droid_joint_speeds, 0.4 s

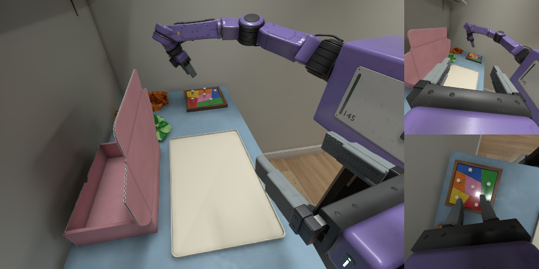R joints 118 61 52 52 30 150 84, 439 -626 172, -48 -14 -87, -28 96 0, 38. L joints 144 68 39 117 32 -55 101, 447 107 335, 5 -100 -7, -100 -5 5, 94. Torso joints 680. Base. Camera 602 233 516, -17 -74 -65, -96 27 -6

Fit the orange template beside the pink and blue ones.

done
